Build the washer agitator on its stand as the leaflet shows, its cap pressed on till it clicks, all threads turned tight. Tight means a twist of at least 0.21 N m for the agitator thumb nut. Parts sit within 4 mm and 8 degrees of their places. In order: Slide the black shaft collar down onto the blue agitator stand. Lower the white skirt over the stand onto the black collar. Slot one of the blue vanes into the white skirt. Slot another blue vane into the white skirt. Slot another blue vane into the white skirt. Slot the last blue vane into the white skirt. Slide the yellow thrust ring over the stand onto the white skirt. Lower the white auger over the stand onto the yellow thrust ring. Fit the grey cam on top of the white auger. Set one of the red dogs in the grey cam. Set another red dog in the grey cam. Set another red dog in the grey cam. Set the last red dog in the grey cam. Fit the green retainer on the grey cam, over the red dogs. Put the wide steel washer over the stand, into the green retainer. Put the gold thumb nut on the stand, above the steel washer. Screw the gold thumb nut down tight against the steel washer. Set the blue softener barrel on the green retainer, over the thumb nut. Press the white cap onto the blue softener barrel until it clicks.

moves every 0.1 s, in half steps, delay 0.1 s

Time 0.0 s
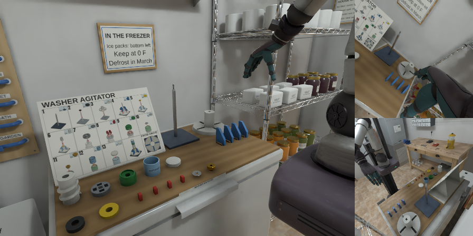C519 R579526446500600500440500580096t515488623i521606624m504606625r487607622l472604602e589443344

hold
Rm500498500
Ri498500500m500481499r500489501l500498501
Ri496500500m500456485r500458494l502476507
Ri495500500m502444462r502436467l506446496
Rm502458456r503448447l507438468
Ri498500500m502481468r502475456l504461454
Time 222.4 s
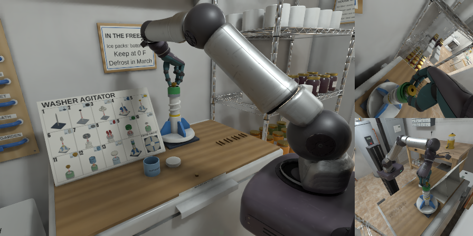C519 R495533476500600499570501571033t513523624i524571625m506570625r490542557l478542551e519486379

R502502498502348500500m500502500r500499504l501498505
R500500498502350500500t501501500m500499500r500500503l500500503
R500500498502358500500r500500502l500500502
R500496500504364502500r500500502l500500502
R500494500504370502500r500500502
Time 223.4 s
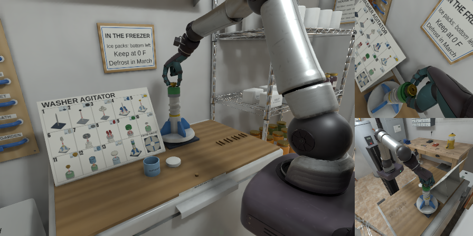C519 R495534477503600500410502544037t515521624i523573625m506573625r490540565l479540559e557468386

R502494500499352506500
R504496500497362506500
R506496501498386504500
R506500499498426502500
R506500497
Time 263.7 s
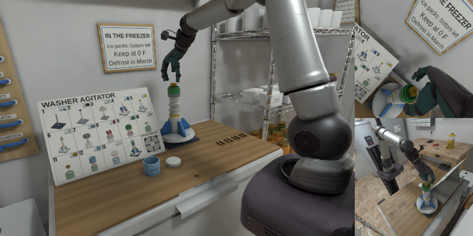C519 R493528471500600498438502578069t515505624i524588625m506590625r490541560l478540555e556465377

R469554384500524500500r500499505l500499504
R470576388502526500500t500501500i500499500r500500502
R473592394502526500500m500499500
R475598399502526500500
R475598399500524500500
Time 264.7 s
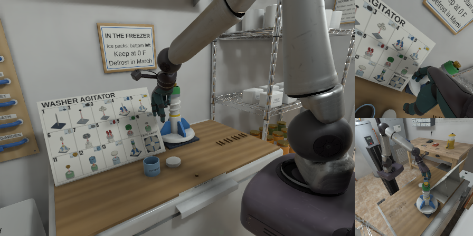C519 R481560430500600499467501594066t515506624i524587625m506588625r490540566l478539559e552462357

R477596403502524500500
R476592407502524500500
R481580419500522500500
R484568430500518500500
R490552447500514500500
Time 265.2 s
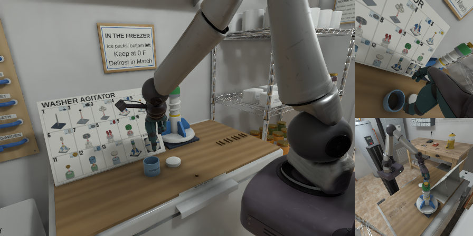C519 R476578412500600500482500598066t515506624i524587625m506588625r490540566l478539559e538467347

R492538461500510502500
R496522477
hold
hold
R502500498500500500500
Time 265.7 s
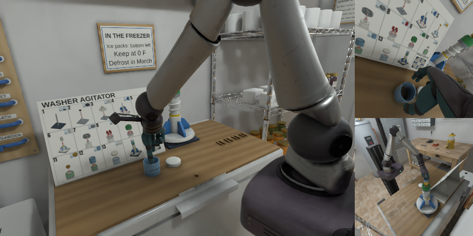C519 R475585405500600500488500599066t515506624i524587625m506588625r490540566l478539559e532470342

hold
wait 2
R502516502
R502532504
R502546504
R502544502
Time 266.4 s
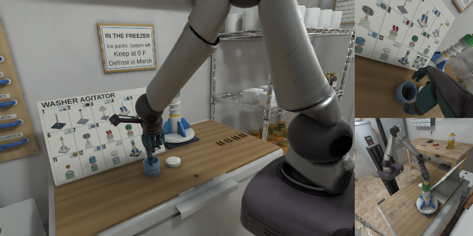C519 R475587405500600500487500599066t515506624i524587625m506588625r490540566l478539559e530471342

R504532500
hold
hold
hold
hold
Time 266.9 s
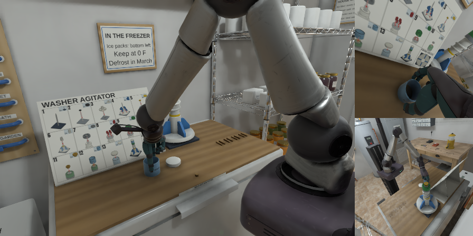C519 R475593406500600500487500599066t515506624i524587625m506588625r490540566l478539559e526475341

Rt500505500i500495500m500495500
hold
Rt500505500i500495500m500495500
Rt500505500i500495500m500495500
Rt500504500i500495500m500495500
Rt500499500i500495500m500495500
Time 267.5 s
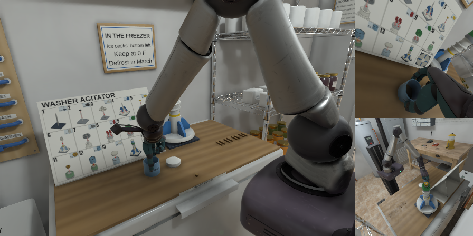C519 R475593406500600500487500599054t515512624i524581625m506581625r490540566l478539559e526475341

Rt500503500i500499500m500499500
Rt500509499i500498500m500498499r500500498l501500499
Rt501515499i499497500m500497499r500500497l501501497
Rt501513499m500496499
R504484502t501512499i499493499m500493499r500500497
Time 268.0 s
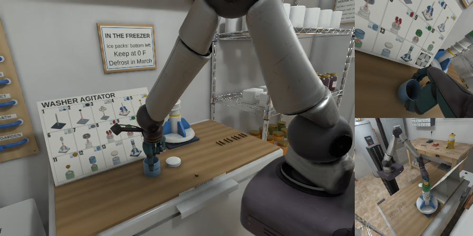C519 R475593406500600500487500599052t515514624i524581626m506581625r490540563l479540557e526475341

R505460507r500500497l501500498
R509430523l500500498
R517404546r500500497l500500498
R523390567
R527382581r500501497l500501498
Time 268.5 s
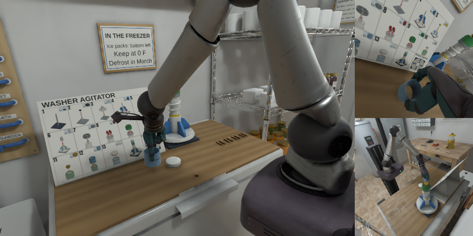C519 R476582410500600500487500599052t515513624i524580625m506580625r490540560l479540554e532470343

R528380588
R528378588
R528378588r500501498l500501498
R530380588
R530380590
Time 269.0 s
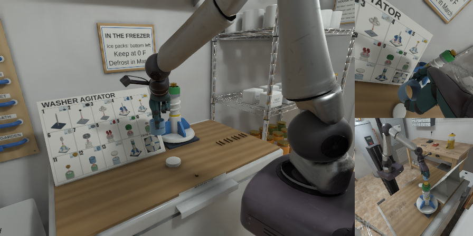C519 R481557428500600500487500599052t515513624i524580625m506580625r490542556l478542551e548463352

R530380590r499502499
R530378590
R530378588
R532382590
R532386594
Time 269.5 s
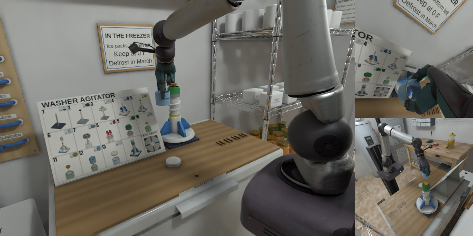C519 R486536444500600500488500599052t515513624i524580625m506580625r490543556l478542551e552461356

R535402602
R538428613
R540460615
R536486607
R530502590
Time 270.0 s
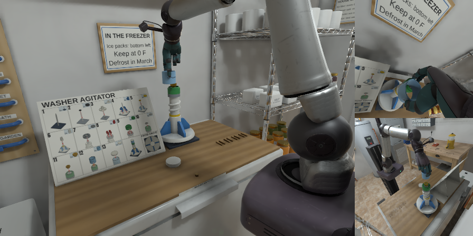C519 R492521465500600499488501599052t515513624i524580625m506580625r489543556l478542551e549463364

R525508567
R517506544
R511504523
hold
R504500502
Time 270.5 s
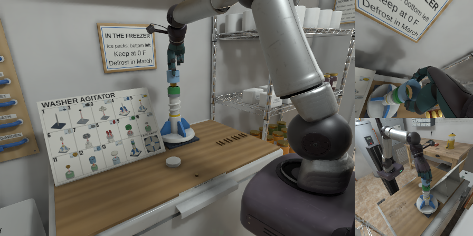C519 R495522476500600500487500599052t515513624i524580625m506580625r489543556l478542551e546466372

hold
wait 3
R502506498
R502516498
R502524500
R502528500
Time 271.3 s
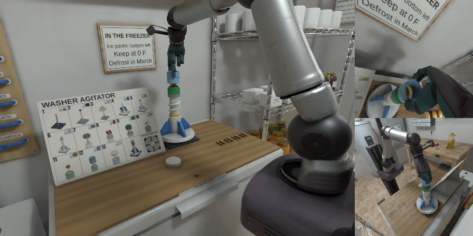C519 R495524477500600500488500599052t515513624i524580625m506580625r489543556l478542551e545467372

R502528500
R502528498
R502520498
hold
hold
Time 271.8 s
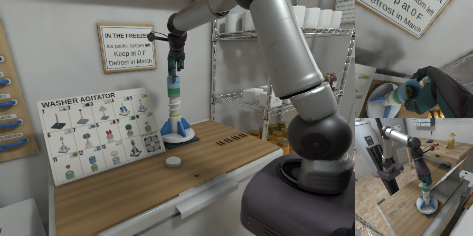C519 R495529477500600500488500599052t515513624i524580625m506580625r489543556l478542551e545467373

hold
Rt500509499i500496500m500495499
R502500500500498500500t500503500i500499500m500498500
Rt500499500i500501500m500501500
R502496498500500500500t500497500i500503500m500503500
R502474498t500495500i500505500m500505500
R503448494t500493500i500507500m500507500r500498504l501498504
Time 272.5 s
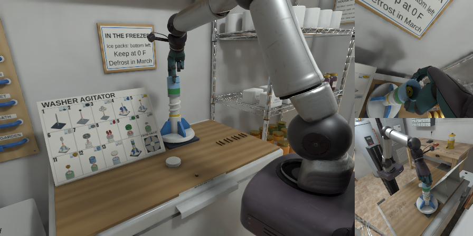C519 R495529477500600500487500599056t515511624i524582625m506582625r489543556l478542551e545467373

R502436478500502500500t500496500i500505500m500505500r500499503l500499503
R503442454500504500500r500498507l501498506
R501466418500508500500r500499504
R500494389500510500500l500500503
R499536379500514500500r500500502l500500502
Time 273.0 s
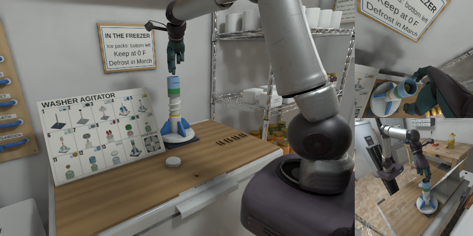C519 R495519469500600500490500599067t515506624i524587625m506588625r490541562l479539557e548465368

R499574385500516500500r500500502
R499606401500516500500
R500624413500516500500r500500502l501500501
R501632422500516500500
R502636424500516500500
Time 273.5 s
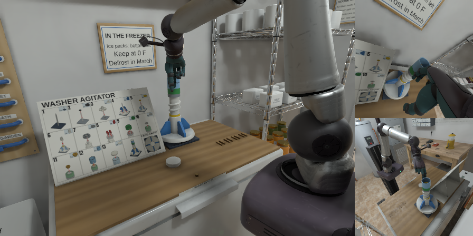C519 R494536449500600500500500600067t515506624i524587625m506588625r490541565l478539559e554461357

R502636424500516500500r500499501
R502636424500514500500
R502636424500514500500
R500636426500514500500
R500634426500516500500
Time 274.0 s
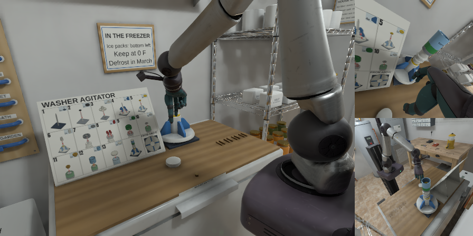C519 R494563434500600500510500599067t515506624i524587625m506588625r490540566l479539559e548463353

R502628430500516500500
R503614436500514500500
R504598444500512500500
R503576456
R504556468498506500500
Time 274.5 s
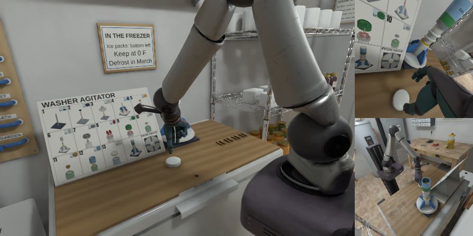C519 R494588420501600501520499598067t515506624i524587625m506588625r490540566l479539559e530471347

R502532482
R503516490
hold
hold
hold
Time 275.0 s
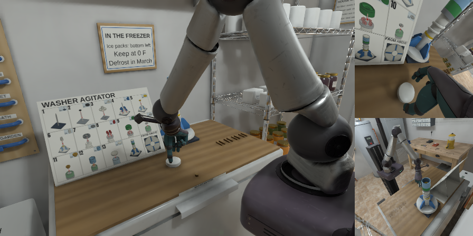C519 R494592418501600500522500598067t515506624i524587625m506588625r490540566l479539559e527473346

R502498500
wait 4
R502498502
hold
hold
hold
R502514500502500502500
R502530500
R502540500
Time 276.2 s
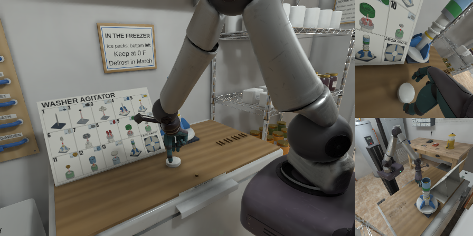C519 R494593418500600500522500598067t515506624i524587625m506588625r490540566l479539559e526474346

R502540500
R502528500
hold
hold
hold
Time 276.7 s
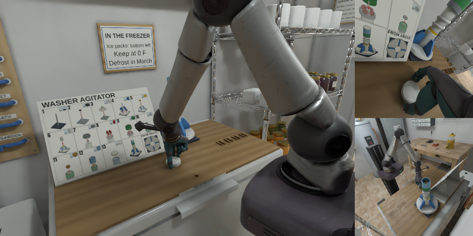C519 R494599418500600500522500598067t515506624i524587625m506588625r490540566l479539559e521477346

hold
Rt500505500i500495500m500495500
hold
Rt500505500i500495500m500495500
Rt500505500i500495500m500495500
Ri500495500m500495500
Rt500504500i500495500m500495500
Rt500505500i500498500m500498499
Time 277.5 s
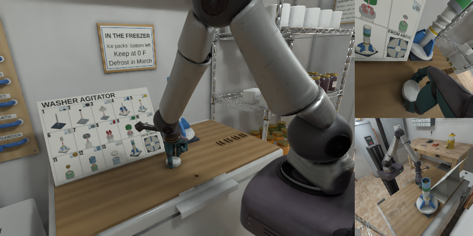C519 R494599418500600500522500598054t515511624i524580625m506580626r490540566l479539559e521478346

Rt501519498i499493499m500493498r500501498l500500498
Rt502531494i499487498m500487496r500500497
Rt503534492i498484497m500485496l501500497
R502494500t503534492i498482497m500483496r500500497
R502472504m499482496r500500497l501501498
